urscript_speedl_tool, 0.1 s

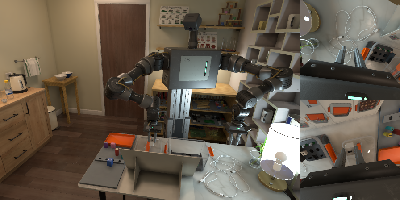R 34 655 986, 0 100 0, -99 0 11, 26. L 522 605 906, -3 100 -9, -100 -3 5, 26. Base. Camera 838, 1 36 93, 100 -3 0

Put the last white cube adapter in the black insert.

speedl(in_tool([-0.047, -0.243, -0.017, 0.00, 0.00, 0.00]), a=5) # right
rq_move(253) # right
speedl(in_tool([0.000, 0.000, 0.000, 0.00, 0.00, 0.00]), a=5) # left
rq_move(194) # left
set_base([0.000, 0.000, 0.00])
